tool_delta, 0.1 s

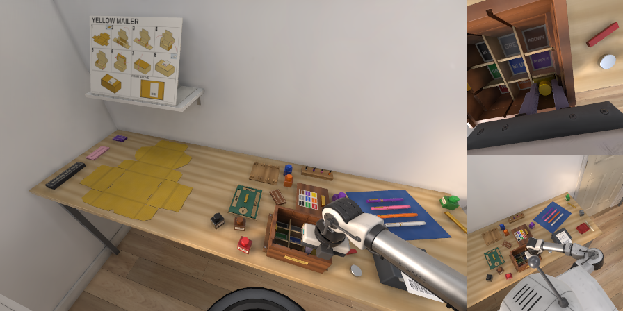R 250 598 222, 0 100 0, 96 0 -29, 27. Base. Camera 656, 0 65 76, 100 0 0

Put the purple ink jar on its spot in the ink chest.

R500500491 B500500500
